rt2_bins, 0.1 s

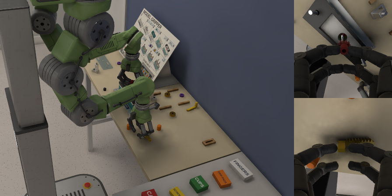R 323 -114 15, 0 0 -100, 19 -98 0, 17, tips 18 -16 131, 18 17 130, -18 17 130, -18 -16 131. L 368 109 115, 0 0 -100, 71 -71 0, 8, tips 18 13 130, 18 -11 130, -18 -6 128, -18 7 128. Base. Camera -191 -1096 1050, 38 70 -60, 90 -43 8

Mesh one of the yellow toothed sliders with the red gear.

0 128 128 128 128 128 128 221 128 128 128 128 128 128 128 128 128 128 128 128 128 128 126 128 128 132 255 128 128 128 128 128 128 128 128 128 128 128 128 128 128 128
